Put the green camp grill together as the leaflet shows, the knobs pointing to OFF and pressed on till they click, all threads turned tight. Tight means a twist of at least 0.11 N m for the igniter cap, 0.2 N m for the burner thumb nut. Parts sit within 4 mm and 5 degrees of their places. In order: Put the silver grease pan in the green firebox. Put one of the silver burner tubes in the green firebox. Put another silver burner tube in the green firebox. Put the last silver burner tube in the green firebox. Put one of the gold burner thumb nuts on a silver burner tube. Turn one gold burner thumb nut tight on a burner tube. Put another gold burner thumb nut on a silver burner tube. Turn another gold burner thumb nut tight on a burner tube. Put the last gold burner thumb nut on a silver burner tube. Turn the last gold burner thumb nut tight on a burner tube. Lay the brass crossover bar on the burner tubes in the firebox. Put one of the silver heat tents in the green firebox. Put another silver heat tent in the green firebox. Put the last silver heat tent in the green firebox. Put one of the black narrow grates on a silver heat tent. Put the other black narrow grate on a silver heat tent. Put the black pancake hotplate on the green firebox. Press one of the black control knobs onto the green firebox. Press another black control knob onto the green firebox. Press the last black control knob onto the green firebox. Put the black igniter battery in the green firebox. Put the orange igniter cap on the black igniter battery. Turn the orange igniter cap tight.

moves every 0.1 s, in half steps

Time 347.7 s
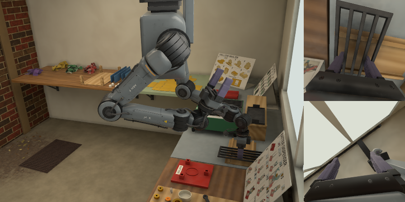C522 R569583508545411498491493599094e456613509 L616728585500600500534500594060e542640625

L502402501
L503394504
L503398512
L498412537
L494430564
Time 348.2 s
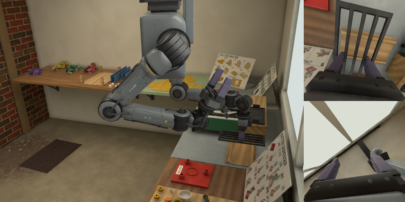C522 R569583508545411498491493599094e456613509 L616702589500600500535500594060e533641622

L492454585
L491476596500500500500
L492488600
L492492600
L492492600
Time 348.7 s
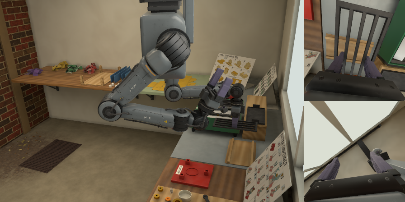C522 R569583508545411498491493599094e456613509 L614695612500600500535500594060e525641619

L492492600
L491492602
L492490600
L492490600
L492492600
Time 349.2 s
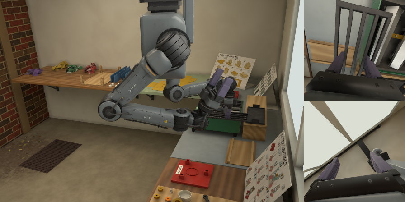C522 R569583508545411498491493599094e456613509 L610694643500600500535500594060e526641616

L491492602
L493492601
L495504593
L495518580
L496528549
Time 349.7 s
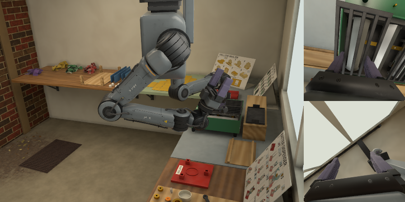C522 R569583508545411498491493599094e456613509 L607696669500600500535500594060e534641621

L501532521500500500500
L503522504
L502508501
L502500501
hold
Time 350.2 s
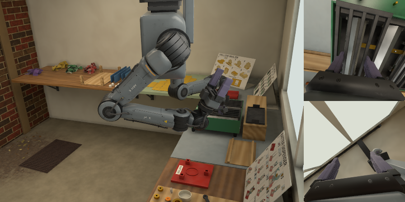C522 R569583508545411498491493599094e456613509 L607702671500600500535500594060e533641624

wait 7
L502494501
hold
hold
L502496501
hold
hold
L499496497
L496498494
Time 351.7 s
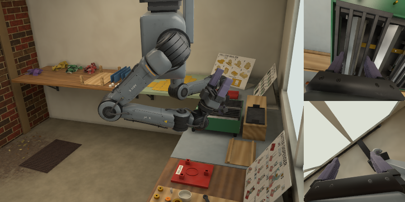C522 R569583508545411498491493599094e456613509 L607702671500600500535500594060e533641624

L495500491
L497502492
L500502496
L499504497
L500506500
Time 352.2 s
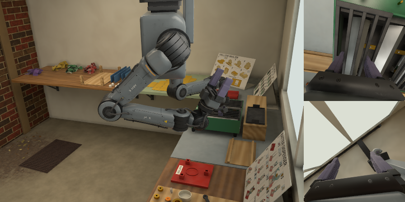C522 R569583508545411498491493599094e456613509 L607704669500600500535500594060e531641624

L500506500
L500506500
L500506500
L500506500
L501504498
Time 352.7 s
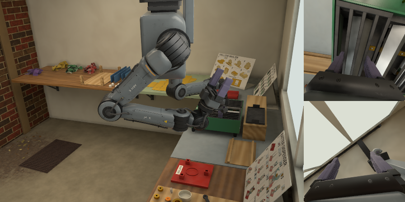C522 R569583508545411498491493599094e456613509 L606707669500600500535500594060e530641625

L501500498
L501498498500500500500
hold
hold
L500502500500500500510
L500502500500500500507
